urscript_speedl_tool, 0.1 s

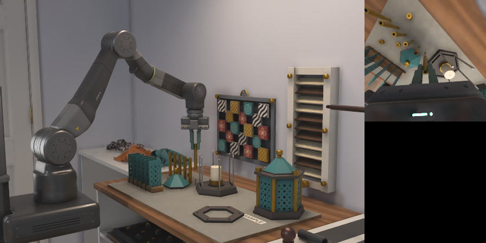R 49 329 1817, 0 100 0, 99 0 -16, 13. Base. Camera 1325, 0 12 99, 100 1 0

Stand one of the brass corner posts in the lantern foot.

speedl(in_tool([-0.008, 0.062, -0.216, 0.00, 0.00, 0.00]), a=5)
rq_move(239)
set_base([0.000, 0.000, 0.00])
